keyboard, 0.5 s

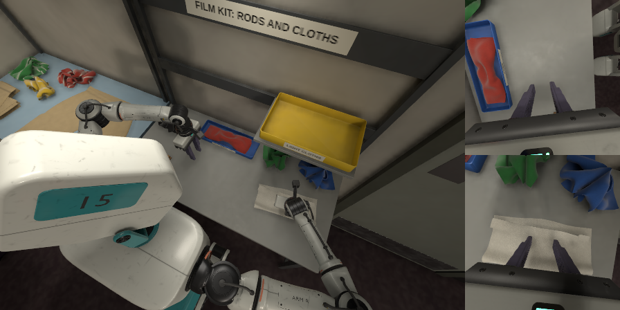R 242 953 288, 11 93 36, 95 0 -30, 56. L -180 846 491, 8 100 -4, -44 0 -90, 40. Base. Camera 973, -1 87 49, 100 1 0

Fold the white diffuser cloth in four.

R> d1 f5 w3
